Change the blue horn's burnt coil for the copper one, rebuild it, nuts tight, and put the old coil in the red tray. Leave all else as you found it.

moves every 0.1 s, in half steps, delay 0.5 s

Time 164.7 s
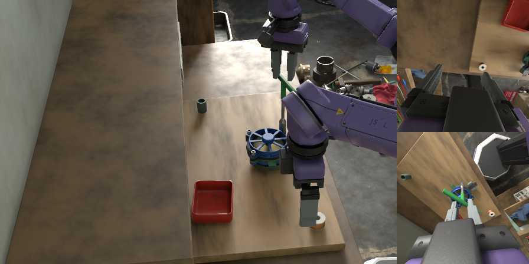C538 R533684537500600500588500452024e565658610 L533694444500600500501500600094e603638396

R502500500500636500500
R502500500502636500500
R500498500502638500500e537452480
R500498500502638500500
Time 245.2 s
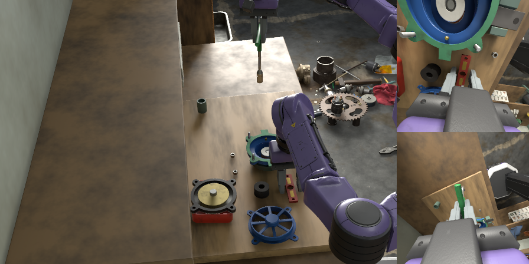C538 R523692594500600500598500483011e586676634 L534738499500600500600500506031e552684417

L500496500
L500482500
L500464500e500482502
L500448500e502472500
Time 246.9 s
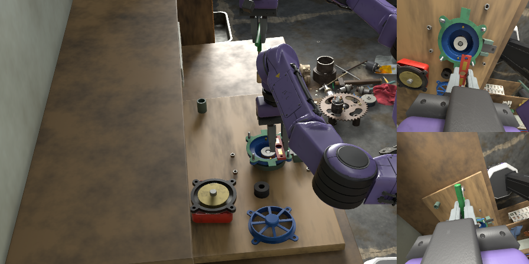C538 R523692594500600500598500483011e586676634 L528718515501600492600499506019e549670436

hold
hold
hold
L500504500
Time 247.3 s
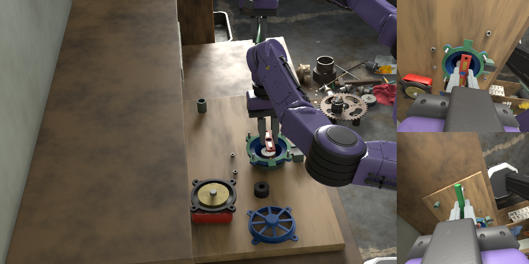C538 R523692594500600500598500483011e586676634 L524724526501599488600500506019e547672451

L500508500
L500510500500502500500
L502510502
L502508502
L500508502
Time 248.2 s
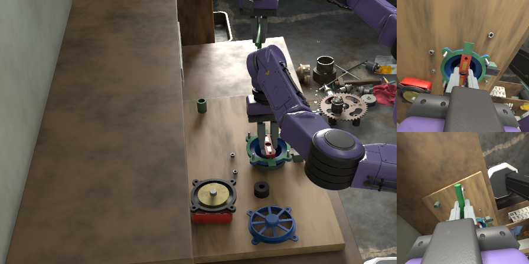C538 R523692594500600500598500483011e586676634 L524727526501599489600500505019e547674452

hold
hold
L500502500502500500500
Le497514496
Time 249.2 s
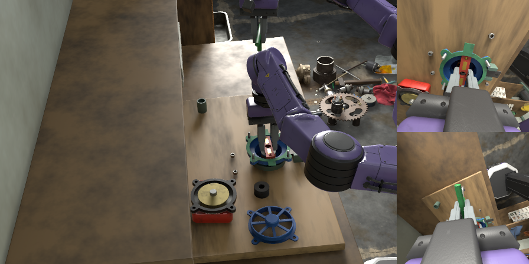C538 R523692594500600500598500483011e586676634 L523729526501599489600500505019e547676451

L502494500
L502490498506500499500
L501488496510498500500
L500490498515486501500
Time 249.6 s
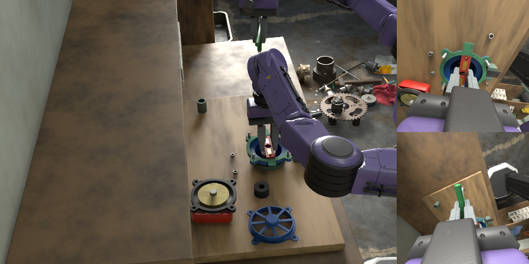C538 R523692594500600500598500483011e586676634 L524729526500600492600500505019e546677450

L500494500515472503500
L498496502515462503500
L499498504513458504500e502498477
L499496504513458504500
L499498504513460504500
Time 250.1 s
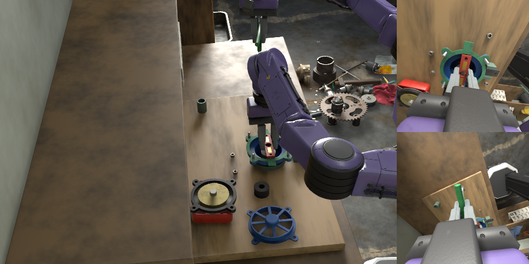C538 R523692594500600500598500483011e586676634 L524727526500600495600500506019e546677448

L498500502511470504500
L498506500509484502500
L500510500507494503500
L502512500
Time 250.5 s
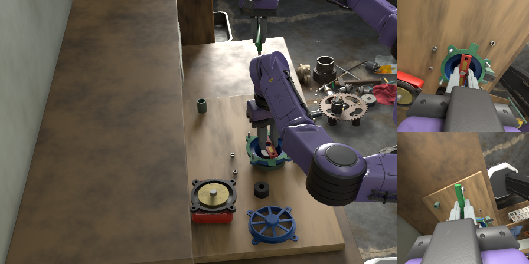C538 R523692594500600500598500483011e586676634 L523727526498600504596501528019e546676444

L502508500
hold
hold
hold
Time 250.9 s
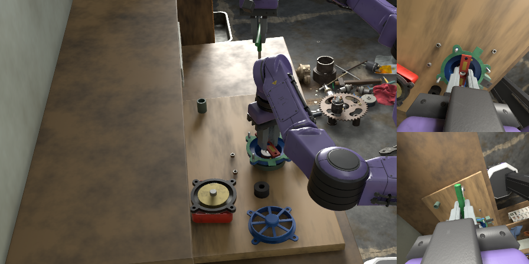C538 R523692594500600500598500483011e586676634 L523727527495599510590500544019e547676441

L500500498502500500500
L501500496
L501500494
L503498493500498500500
L501496496498498500500e500502500
L502492498496500499500
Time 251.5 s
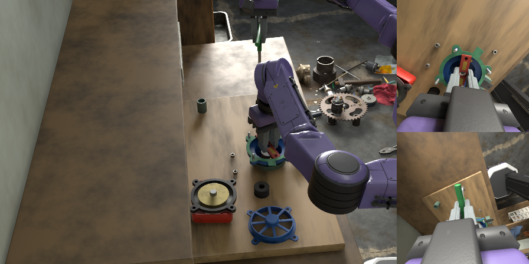C538 R523692594500600500598500483011e586676634 L523728527495599511590500544019e547677439

L502492500493504497500
L502492500491508496500
L502496498491520496500
L502498498491530498500
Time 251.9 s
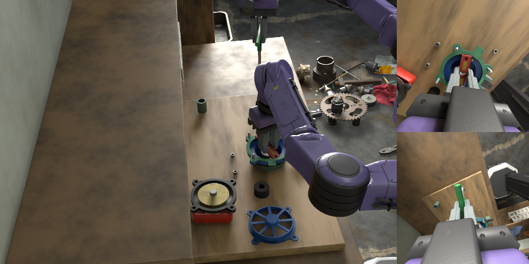C538 R523692594500600500598500483011e586676634 L523729526495599512590499544019e547677438

L500500498493538497500
L500502498494540499500e496516513
L500502498496540499500
L500502498496538501500
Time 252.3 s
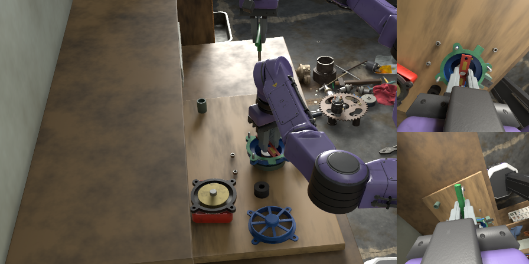C538 R523692594500600500598500483011e586676634 L524727526496600509590500543019e547676440

L500502498498526500500
L500500500498514500500
hold
hold
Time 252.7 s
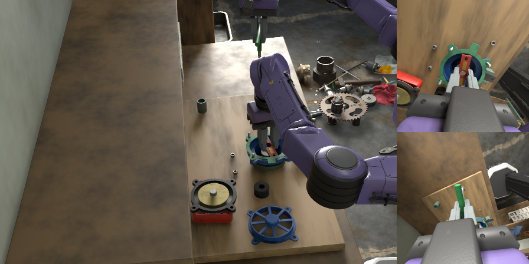C538 R523692594500600500598500483011e586676634 L524727526499600504597500524019e547677442

hold
L502500500498500500500
L502500500496498499500
L502502502
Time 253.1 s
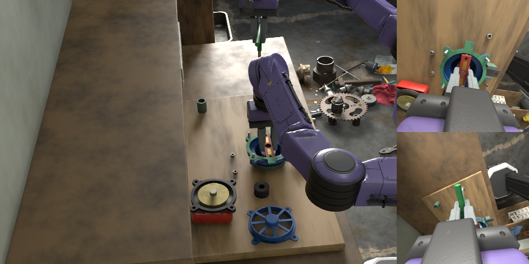C538 R523692594500600500598500483011e586676634 L523728525500600503600500506019e546679443

L501502504
L500504502
L500504502
L500504500
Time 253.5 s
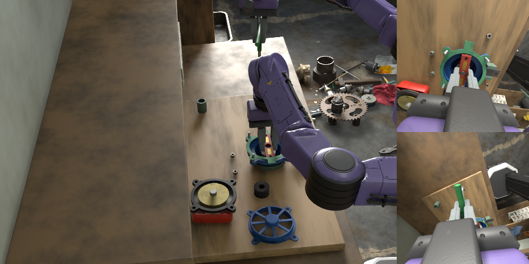C538 R523692594500600500598500483011e586676634 L524728525500600502600500506019e546679444

L500504500
hold
hold
hold
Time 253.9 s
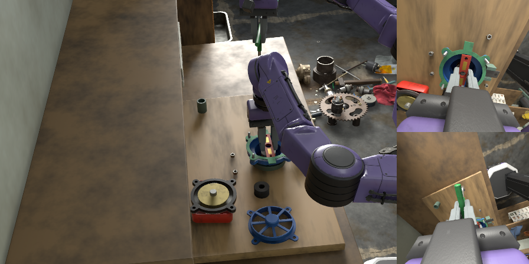C538 R523692594500600500598500483011e586676634 L524728526500600500600500507019e546678445

L502502500
L502504500
L502508500
L500508500
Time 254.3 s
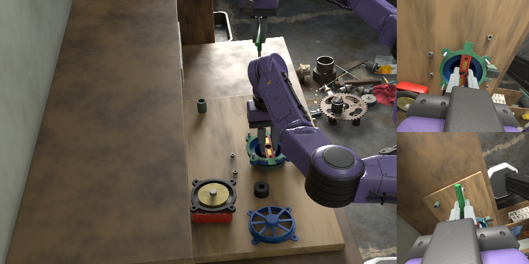C538 R523692594500600500598500483011e586676634 L524729526500600500600500507019e546679445

hold
hold
L500502500500502502513
hold
hold
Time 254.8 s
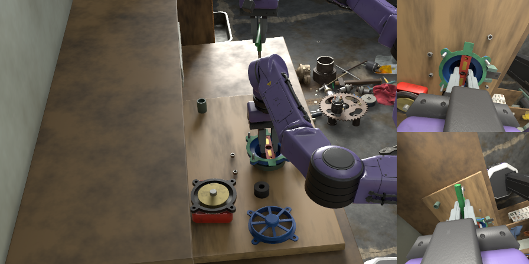C538 R523692594500600500598500483011e586676634 L524730526500600500600500507019e546679445

hold
L500494500
L500480500e500494502
L497460496e502484500
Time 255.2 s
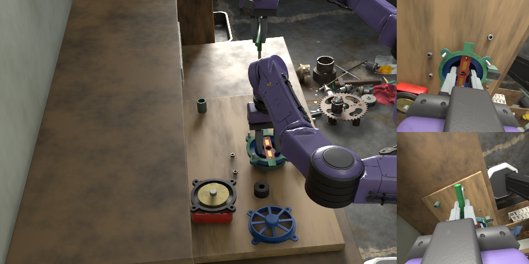C538 R523692594500600500598500483011e586676634 L524730526500600500600500506032e546679445

L489444484e504476489
L473440467500502500500
L452458442500504498500
L433480421500506498496
L423496409500506500500e504520446
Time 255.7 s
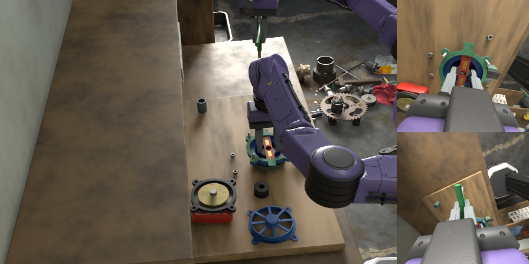C538 R523692594500600500598500483011e586676634 L524729526500600500600500506032e546679445

L420502406500508500500
L420504408500508500500
L421506410498508500500
L423508411498506500500e504522471
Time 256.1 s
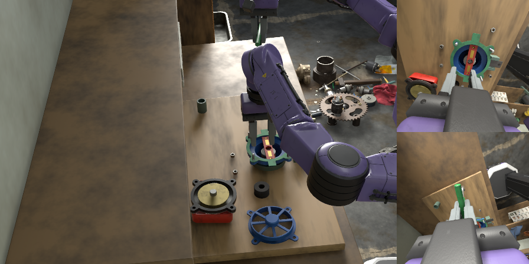C538 R523692594500600500598500483011e586676634 L518720520500600500600500504032e547675442

L426510415498506502500
L439512429500506502500
L455512446
L476508470500502500500
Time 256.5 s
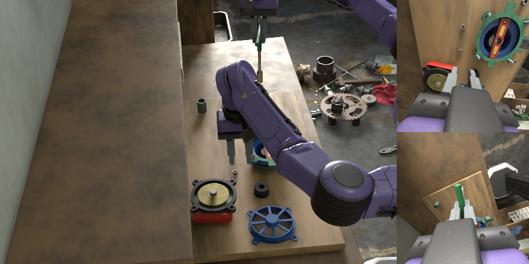C538 R523692594500600500598500483011e586676634 L504720504500600501600500500028e548678434

L489504488
hold
hold
hold
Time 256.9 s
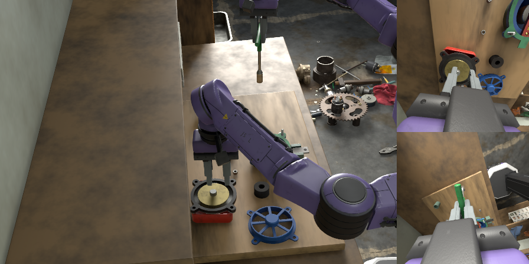C538 R523692594500600500598500483011e586675634 L492722490500600500600500496028e548681429

L502508500
L500516500
L500524500
L500524500
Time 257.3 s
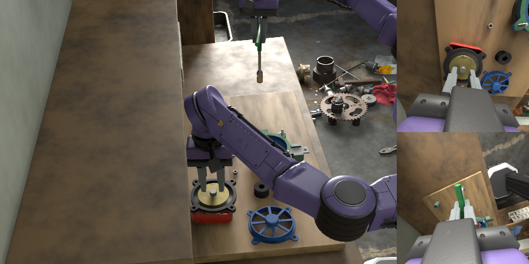C538 R523692594500600500598500483011e586675634 L490723487500600500600500495028e548682428

L502518500
hold
hold
hold
L500500500500500502472
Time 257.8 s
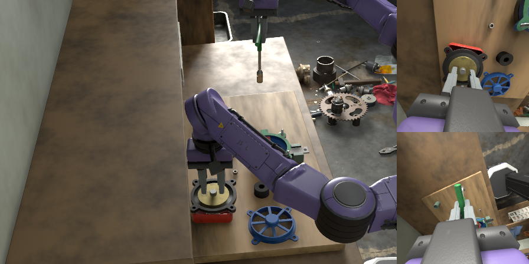C538 R523692594500600500598500483011e586675634 L490725487500600500600500495028e548683428

hold
hold
hold
L500496500
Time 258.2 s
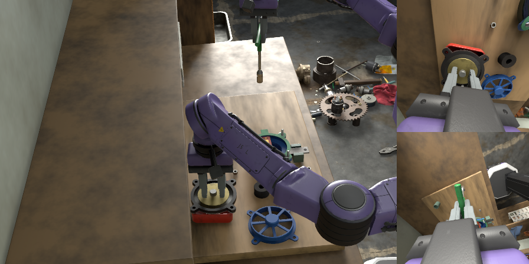C538 R523692594500600500598500483011e586675634 L490727487500600500600500495028e548684428

L500480502e497494507
L505460505500500500500e498484509
L518446519500498500500
L534442536
L553446559500496500500
L569452578500494500500e499458527
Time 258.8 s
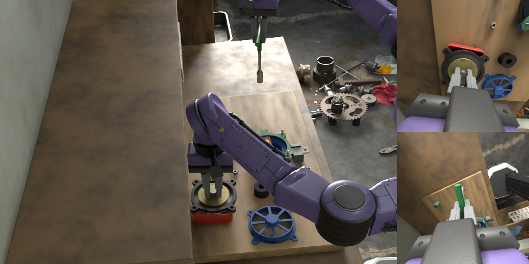C538 R523692594500600500598500483011e586675634 L490727487500600500600500495015e548684428

L579466590500492500500e498468531
L585480597500492498500e496476542
L587490597500494498500
L587498597500494498500
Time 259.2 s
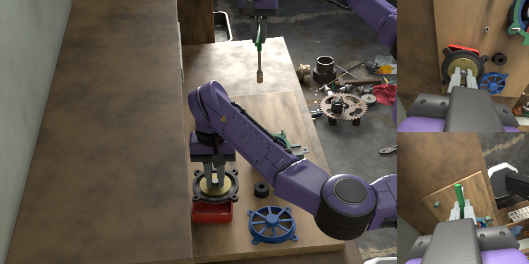C538 R523692594500600500598500483011e586676634 L492720490499600500600501496015e548680429

L584502595500494500500
L579508588500494500500e498490553
L558524564
L534536536502496500500
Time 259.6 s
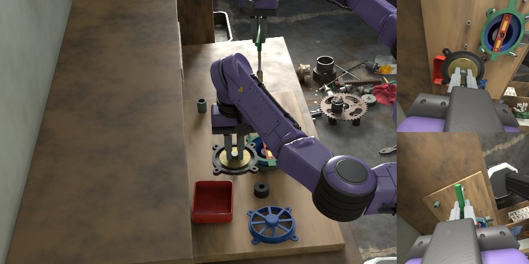C538 R523692594500600500598500483011e586675634 L505713504499600500600501500015e548674434

L513532514
hold
L502502500
hold
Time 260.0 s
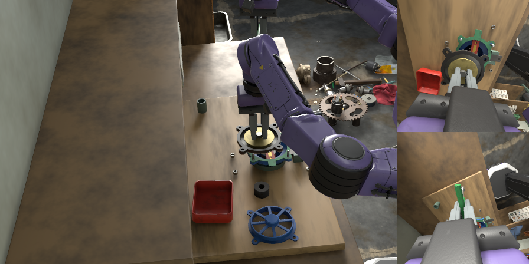C538 R523692594500600500598500483011e586676634 L519714521500600499600500504015e548670443

hold
L500502498
L500506498
L500508498
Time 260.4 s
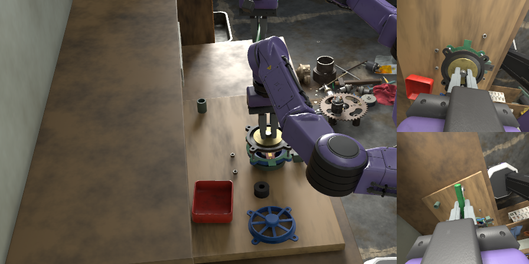C538 R523692594500600500598500483011e586676634 L524719526500600500600500506015e547673446

L502508500
L502506500
L502506500
hold
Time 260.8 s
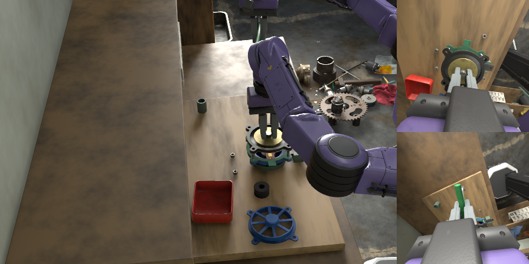C538 R523692594500600500598500483011e586676634 L524719526500600500600500506015e547673446

hold
hold
L500508500
L500516500
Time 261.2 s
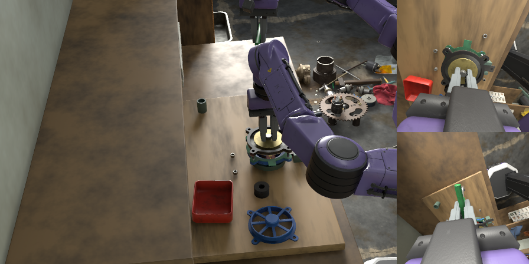C538 R523692594500600500598500483011e586676634 L524721526500600500600500506015e547674446

L500520500
L500518498
hold
hold
L502500500
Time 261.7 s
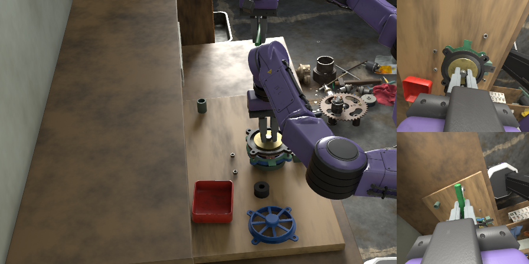C538 R523692594500600500598500483011e586676634 L524721526500600500600500506015e547674446

hold
hold
L502500500500500500513
hold
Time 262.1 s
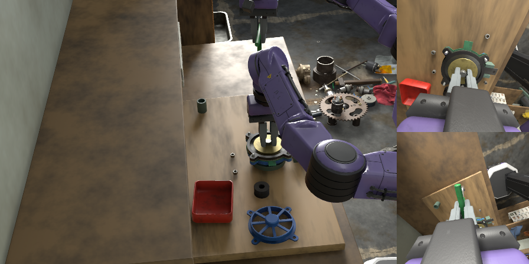C538 R523692594500600500598500483011e586676634 L524725526500600500600500506015e547676445

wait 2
L500490498e500500500
L499472496e502488500
L499462474e504482479
L498468439e507486444
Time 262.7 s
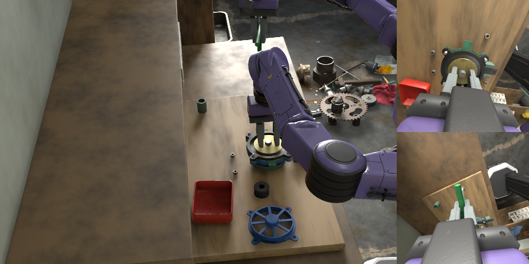C538 R523692594500600500598500483011e586676634 L524725526500600500600500506028e547676445

L495482403500500500515e511496412
L495494383e517508393
L493502375e525510389
L495506374e531514392
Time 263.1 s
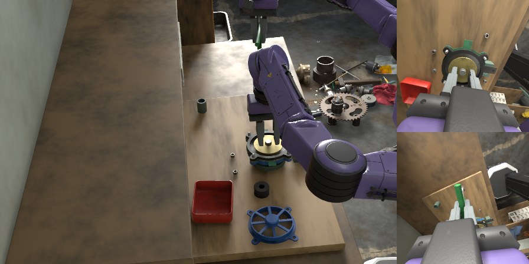C538 R523692594500600500598500483011e586676634 L524723526500600500600500506028e547675445

L493510375e539514396
L495512373e545518399
L493514375e550520404
L494514379e554520412
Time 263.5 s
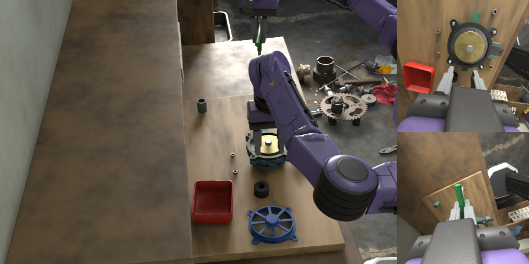C538 R523692594500600500598500483011e586676634 L523719510500600501600500506043e548674433

L496520399e548520431
L498530429e534522455
L500532461e519522474
L499522484
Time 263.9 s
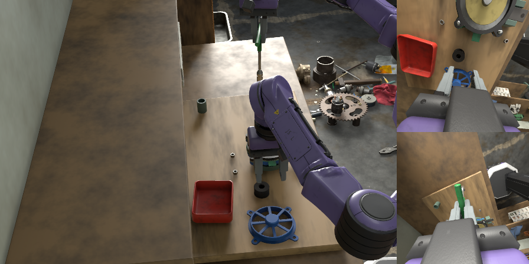C538 R523692594500600500598500483011e586676634 L522721488500600500600500506043e555677414

hold
hold
hold
L500512500498498500500
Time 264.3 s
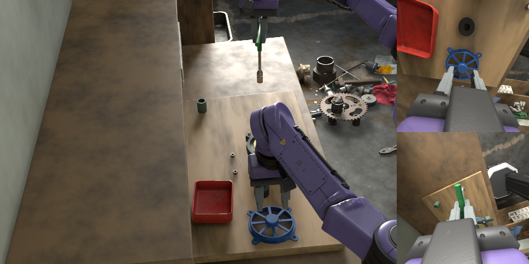C538 R523692594500600500598500483011e586676634 L521725472500600500600500506043e563681400

L500526500
L502538500
L502536500
L502524500
L500512500
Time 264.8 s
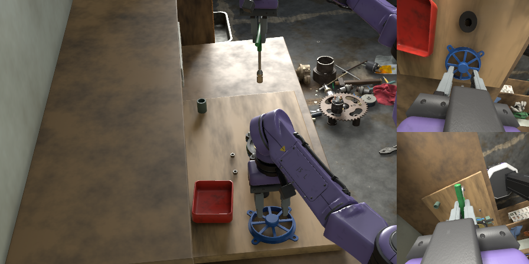C538 R523692594500600500598500483011e586676634 L521727470500600500600500506043e564682399

hold
hold
hold
L502500500500500500460
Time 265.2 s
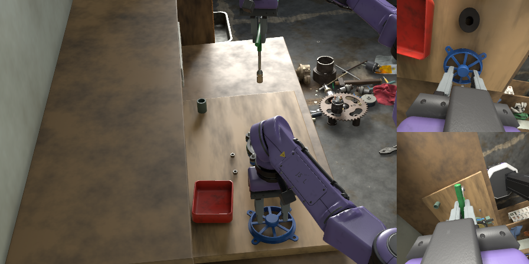C538 R523692594500600500598500483011e586676634 L521732470500600499600500507043e564684399

L502500500500500500460
L500500500500500500463
L500500500
L500488502
L501468506e497488505
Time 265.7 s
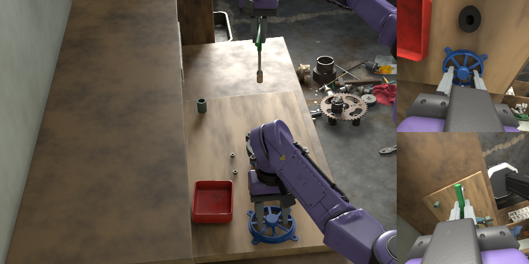C538 R523692594500600500598500483011e586676634 L521734470500600499600500507043e564685399

L502444520e489478515
L502424542
L502418573
L505428599
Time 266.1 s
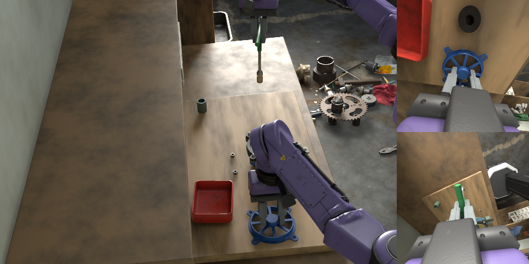C538 R523692594500600500598500483011e586676634 L521734470500600499600500507028e564685399

L507446617e452458589
L507464625e454466599
L507480629e458480604
L506490631e463480613
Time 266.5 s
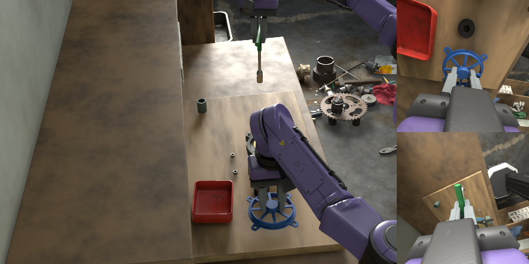C538 R523692594500600500598500483011e586675634 L521724475500600499600500507028e562682401

L508496633e471490612
L508498631e478492616
L506506611e485502601
L503522579
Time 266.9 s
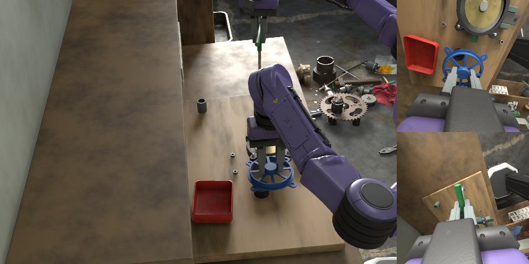C538 R523692594500600500598500483011e586676634 L522715495500600499600500506028e554673416

L503528544
hold
L501508504
hold
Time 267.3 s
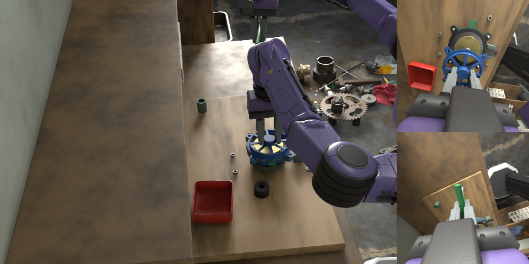C538 R523692594500600500598500483011e586676634 L523714518500600498600500506028e549670437

hold
hold
L498502498502500500500
L498506498502502500500
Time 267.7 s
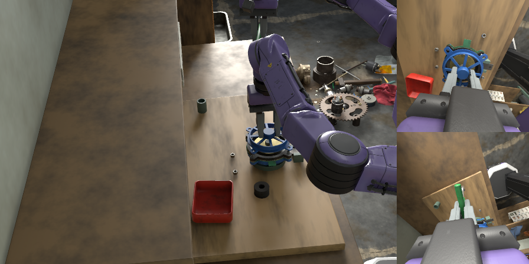C538 R523692594500600500598500483011e586676634 L524718526500600499600500506028e547671446

L498508498
L500508500
L500508500
L500506500
L500504500
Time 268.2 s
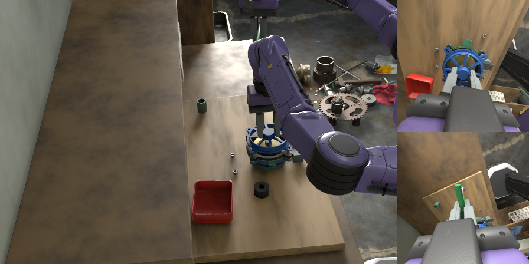C538 R523692594500600500598500483011e586676634 L524718526500600500600500507028e547672446

L500502500
hold
hold
L500506500
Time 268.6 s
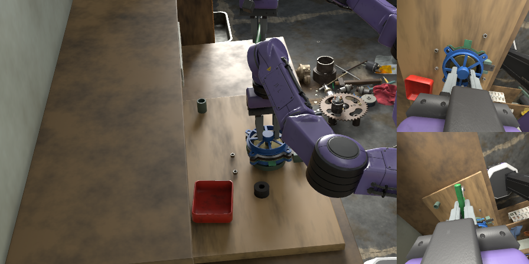C538 R523692594500600500598500483011e586676634 L523719526500600500600500506028e547673446

L500510500
L500510500
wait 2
L500502500500500500514
hold
